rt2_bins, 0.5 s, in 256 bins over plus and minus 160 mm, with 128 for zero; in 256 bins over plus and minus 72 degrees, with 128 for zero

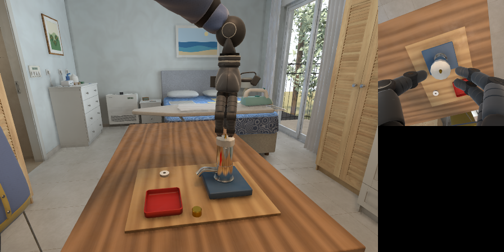R 837 88 1021, -1 0 -100, -28 -96 1, 60, tips 0 -42 168, 15 40 169, -15 41 169. Base. Camera 699 -468 1197, 5 96 -28, 100 -5 -1

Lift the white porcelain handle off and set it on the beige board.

0 128 129 113 128 128 128 155 128 128 128 128 128 128 128 128 128 128 128 128
